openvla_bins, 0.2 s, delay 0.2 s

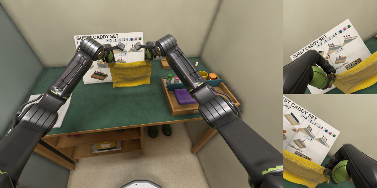R 31 -194 692, -18 43 89, -12 -90 41, 1, tips 16 30 124, 19 47 124, 4 46 125, -13 47 122, -28 49 109. L -155 -177 677, 10 41 90, 12 90 -43, 1, tips 16 -33 124, 24 -47 125, 5 -49 125, -13 -47 122, -28 -49 109. Base. Head 0 48. Camera 600, 0 -66 -75

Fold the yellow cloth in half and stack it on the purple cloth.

130 138 121 128 128 128 0 128 128 128 128 128 128 128 128 128 128 128 128 128 128 128 129 138 121 128 128 128 0 128 128 128 128 128 128 128 128 128 128 128 128 128 128 128 128 128 128 128 128
